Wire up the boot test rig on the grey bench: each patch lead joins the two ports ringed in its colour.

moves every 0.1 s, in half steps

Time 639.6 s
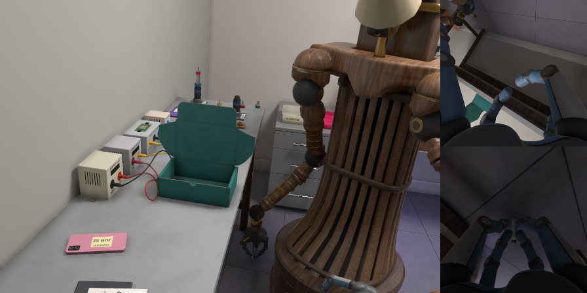C525 R568854676506600505506494600019t500481678i519501679m501519678r483500679e632709688 L580707447441554560520582447017t500519663i646500657m500482663r354500658e702677470

R544492569500516500500e533478523
R551492565500514500500e536476520
R554492562500514500500e537474517
R557494559500516500500e537474515
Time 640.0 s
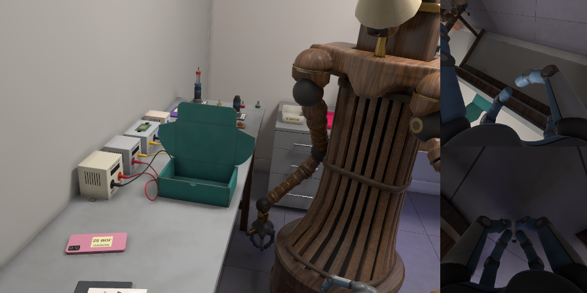C525 R579852690507600505517494598019t500481678i519501679m501519678r483500679e640704693 L580707447441554560520582447017t500519663i646500657m500482663r354500658e702677470

R562494555500516500500e538474513
R561494553500514500500e537474511
R548494543500510500500e528480510
R534496529500508500500e518486508
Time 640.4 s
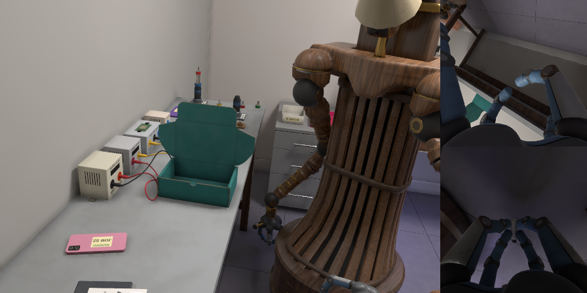C525 R591851700507600504527494596019t500481678i519501679m501519678r483500679e647698695 L580708447441554560520582447017t500519663i646500657m500482663r354500658e702677470

R518498512
R506500504
Ri486497493
hold
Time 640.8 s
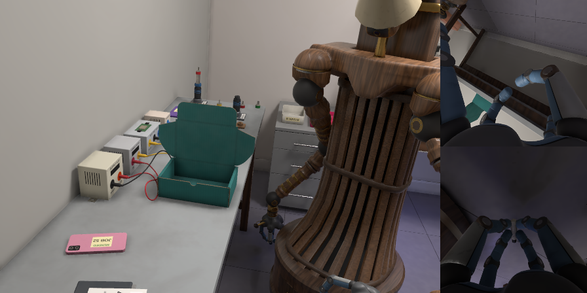C525 R592851702507600504528494596019t500481678i519500679m501519678r483500678e649697696 L580708447441554560520582447017t500519663i646500657m500482663r354500658e702677470

hold
R500498500t501508496r512503493 L501494502
R500492500e499492498 L501488502e500492500
R500484500e499484498 L501482502e498482501
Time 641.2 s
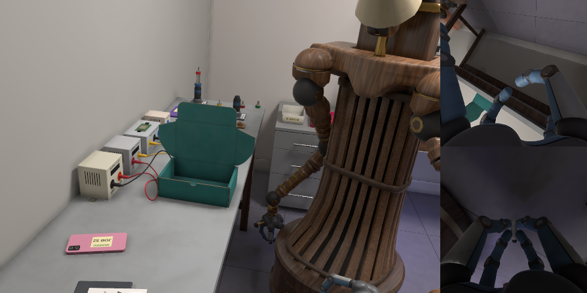C525 R592849701507600504528494596019t500481679i520500679m501519678r483500678e649696695 L580706447441554560520582447017t500519663i646500657m500482663r354500658e702676470

R500478500e497476499 L499476503e498476501
R500474500e498472501 L499472503e498472501
R500468500e500466500 L501464502e500466500
R500460500e502462499 L501458502e500460500
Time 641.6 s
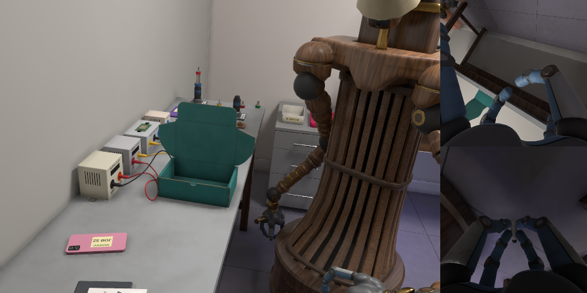C525 R592843701507600504528494596019t500481679i520500679m501519678r483500678e649690695 L580699447441554560520582447017t500519663i646500657m500482663r354500658e702670470

R501454502e503456501 L501452502e499458498
R501450502e505454502 L501448502e499456498
R500452500e505454502 L499448503e499456498
R500458500e500458500 L499456503e499458498
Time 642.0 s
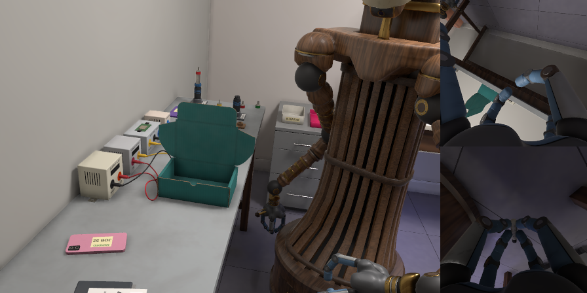C525 R592832701507600504528494596019t500481679i520500679m501519678r483500678e650680696 L580688447441554560520582447017t500519663i646500657m500482663r354500658e702660470

R500460500t501508496i485497492m498488494r512502494e500460500 L501458502e500458500
R500460500e500460500 L500458500e500460500
R500464500e497462499 L500460500e498460501
R500460500e500460500 L499456503e498460501
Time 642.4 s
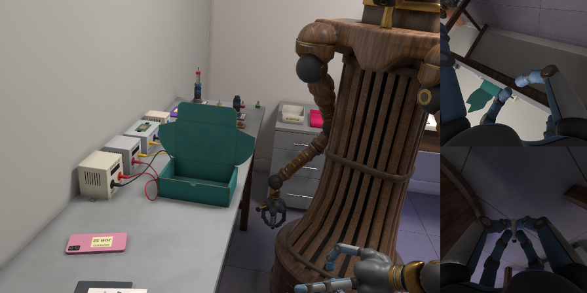C525 R592823701507600504528494596019t500480679i519500679m501519678r482500679e650671696 L580679447441554560520582447017t500519663i646500657m500482663r354500658e702651470

R500460500e500460500 L499458503e500460500
R501462502e498462501 L501460502e500460500
R500462500e500460500 L501458502e500460500
R500460500e500460500 L501458502e500460500
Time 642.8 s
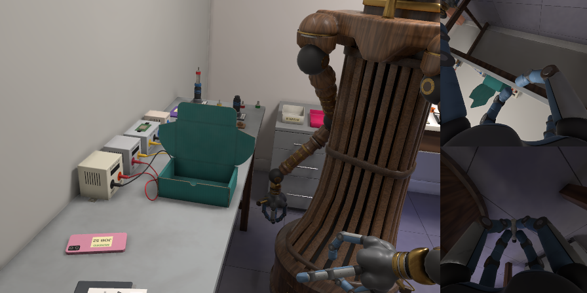C525 R592814701507600504528494596019t500480679i519500679m501519678r482500679e650662696 L580670447441554560520582447017t500519663i646500657m500482663r354500658e702642470

R501462502e499462498 L501460502e500460500
R501460502e500460500 L501458502e500460500
R500460500e500460500 L499456503e500460500
R500460500e500460500 L499458503e498460501
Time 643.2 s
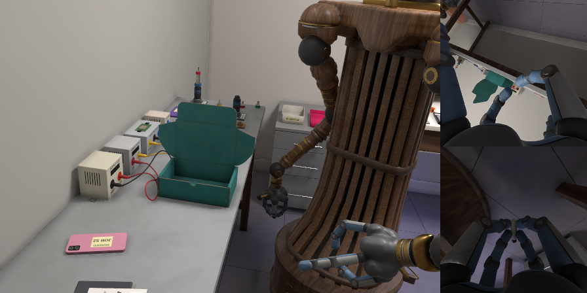C525 R593805701507600504528494596019t500480679i519500679m501519678r482500679e650653696 L580661447441554560520582447017t500519663i646500657m500482663r354500658e702633470

R500462500e497460499 L499460503e498460501
R500458500e500458500 L501456502e500458500
R498458501e500460500 L501456502e500458500
R501462502e498460501 L501458502e500460500
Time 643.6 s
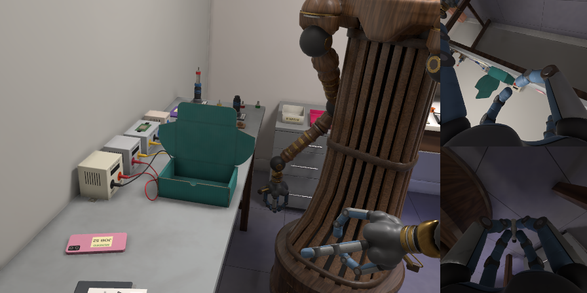C525 R592796701507600504528494596019t500480679i519500679m501519678r482500679e650644696 L580652447441554560520582447017t500519663i646500657m500482663r354500658e702624470

R501464502e497462499 L499460503e500460500
R500460500e500460500 L499456503e500460500
R500458500e500460500 L501458502e500460500
R500458500e500458500 L502456504e500458500
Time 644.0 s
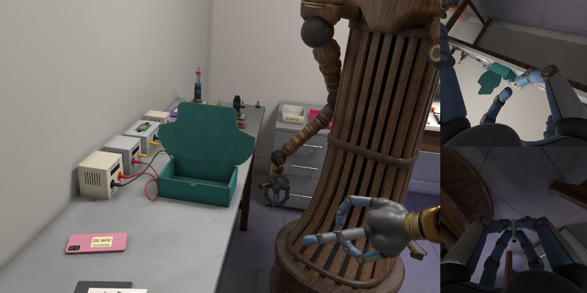C525 R593787701508600504528494596019t500480679i519500679m501519678r482500679e650635696 L580644447441554560520582447017t500519663i646500657m500482663r354500658e702615470

R501460502e497460499 L501458502e500458500
R499460503e497460499 L499458503e498458501
R498460501e498460501 L499458503e498458501
R500460500e500460500 L501456502e500458500
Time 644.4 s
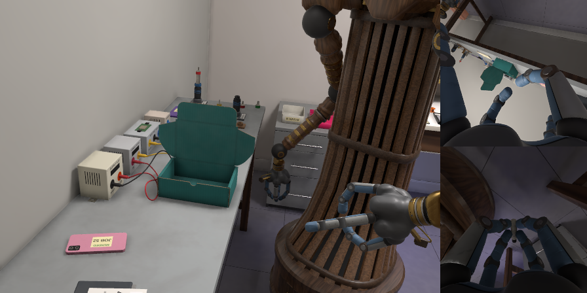C525 R592778701507600504528494596019t500480679i519500679m501519678r482500679e650626696 L580634447441554560520582447017t500519663i646500657m500482663r354500658e702606470

R500460500e500460500 L501456502e500460500
R501458502e502458499 L501456502e500460500
R501460502e500460500 L500458504e500458500
R501460502e498460501 L500458504e500458500
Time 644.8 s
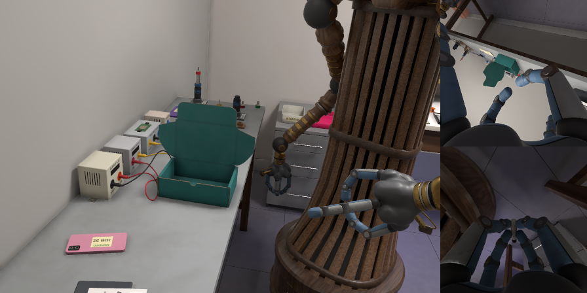C525 R593769701507600504528494596019t500480679i519500679m501519678r482500679e650617696 L580625447441554560520582447017t500519663i646500657m500482663r354500658e702597470

R500460500e500460500 L501456502e500458500
R500458500t501508496m497489494e500460500 L501456502e499460498
R500460500t501508496e500460500 L501458502e498460501
R501460502t501508496e498460501 L499458503e498460501
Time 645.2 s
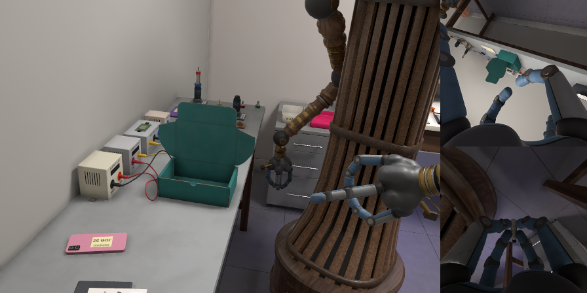C525 R593759701507600504528494596019t500480679i519500679m500519678r482500679e650608696 L580616447441554560520582447017t500519663i646500657m500482663r354500658e702588470

R499462503t501508496e497462499 L499460503e498460501
R499468503t501508496e495464498 L499464503e498460501
R500474500t501508496e492468497 L502470504e498462501
R500478500t501508496e495474498 L502476504e500472500
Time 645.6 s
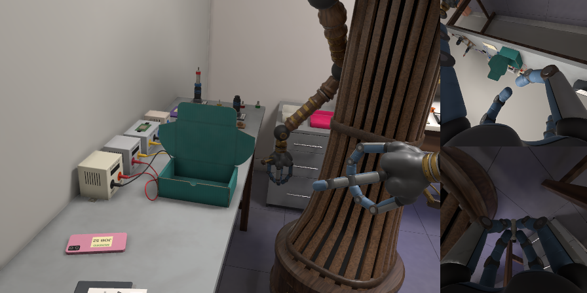C525 R592752701507600504528494596019t500480679i519500679m500519678r482500679e649599695 L580609447441554560520582447017t500519663i646500657m500482663r354500658e702579470

R501484502t501508496e500484500 L501482502e500484500
R501492502t501508496e501492502 Le499492498
Rt501508496i485496492 L499494503
Rt501508496
Rt501508496
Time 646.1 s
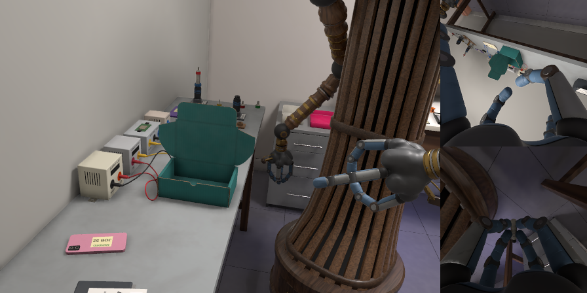C525 R593751701507600504528494596019t500480679i519500679m500519678r482500679e649597695 L580608447441554560520582447017t500519663i646500657m500482663r354500658e702577470

Rt501508496
Rt501508496
Rt501508496 B500502498
Rt501508496 B501510489
Rt501508496 B502522477
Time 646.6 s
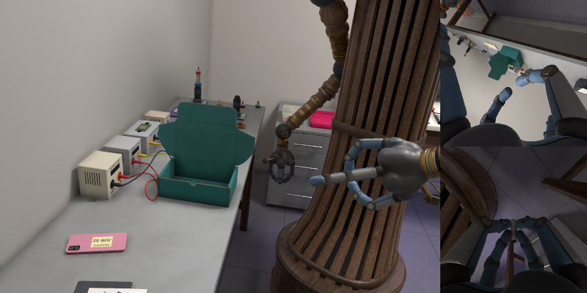C525 R596751701508600504530494595019t500480679i519500679m500519678r482500679e651597694 L577607448442554561519582446017t500519663i646500657m500482663r354500658e701577468

Rt501508496 B504534465
Rt501508496 B505543456
Rt501508496 B506550448
Rt501508496i485496491m498489494r512503493 B507555442
